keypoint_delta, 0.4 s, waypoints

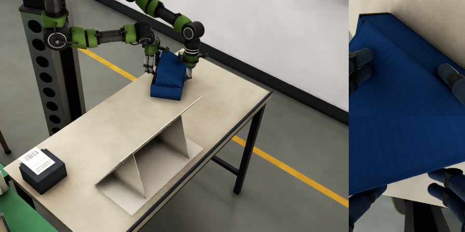R -37 1115 1482, 8 100 -2, -36 1 -93, 49, tips 0 -33 146, 12 33 147, -12 33 146. L 102 1126 1488, -19 88 43, 24 46 -85, 79, tips 0 47 146, 12 -48 147, -12 -50 146. Base. Camera 2012, 4 69 72, 100 -5 0

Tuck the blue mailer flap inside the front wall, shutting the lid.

R483498504502499504498500496t500498499i500500500m500500500 L489502523517500461507535463t500503500i500500500m500511501 B500500500
